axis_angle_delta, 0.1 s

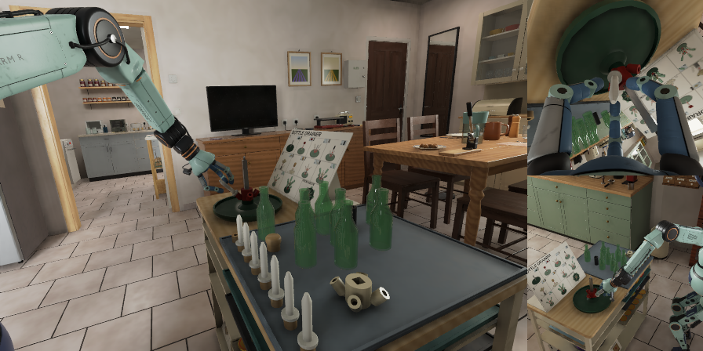R 584 370 111, 61 -19 -77, 79 3 62, 38, tips 0 -27 147, 24 13 147, -23 13 146. Base. Camera 166 -415 344, 59 78 -23, 79 -61 -6

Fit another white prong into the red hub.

position: -1.4 0.4 1.7; rotation: -0.42 0.76 -0.49 0.1; gripper: 3.8; thumb: 0.0 0.0 0.0; index: 0.0 0.0 0.0; middle: 0.0 0.0 0.0
